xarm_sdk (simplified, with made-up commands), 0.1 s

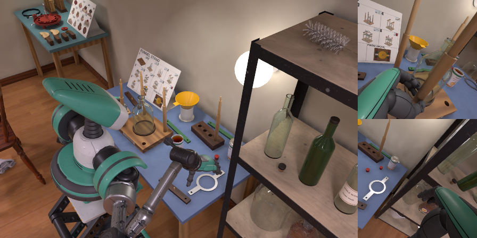R 297 -360 1124, 0 0 -100, 100 -1 0, 96, tips 15 -12 123, 21 106 124, 4 106 125, -13 107 122, -28 104 102. L 380 426 872, -1 -85 -52, -100 1 1, 16, tips 15 -32 123, 23 -63 125, 6 -63 124, -11 -43 56, -22 -42 51. Base. Camera -221 -877 2045, 47 59 -66, 79 -62 1
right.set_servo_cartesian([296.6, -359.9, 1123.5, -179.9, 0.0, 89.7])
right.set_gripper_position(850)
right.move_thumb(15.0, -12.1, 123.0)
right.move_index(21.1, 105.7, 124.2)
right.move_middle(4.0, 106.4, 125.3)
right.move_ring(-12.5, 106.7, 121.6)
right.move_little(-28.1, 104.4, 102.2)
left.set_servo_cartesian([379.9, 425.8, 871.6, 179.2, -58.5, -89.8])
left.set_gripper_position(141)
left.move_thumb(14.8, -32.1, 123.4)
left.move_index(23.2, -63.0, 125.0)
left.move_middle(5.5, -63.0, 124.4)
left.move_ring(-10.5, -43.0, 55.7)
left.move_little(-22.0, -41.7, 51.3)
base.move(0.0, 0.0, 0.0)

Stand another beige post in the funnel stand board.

right.set_servo_cartesian([296.6, -360.0, 1123.5, -179.9, 0.0, 89.7])
right.move_thumb(14.9, -12.0, 123.1)
right.move_index(21.1, 105.6, 124.3)
right.move_ring(-12.6, 106.7, 121.6)
left.set_servo_cartesian([379.9, 425.9, 871.9, 179.2, -58.5, -89.9])
left.set_gripper_position(12)
left.move_thumb(17.1, -49.2, 117.3)
left.move_index(22.1, -54.6, 122.6)
left.move_middle(5.3, -52.3, 119.7)
left.move_ring(-10.8, -43.3, 55.2)
left.move_little(-21.5, -41.6, 51.4)
base.move(0.1, -0.2, 0.0)
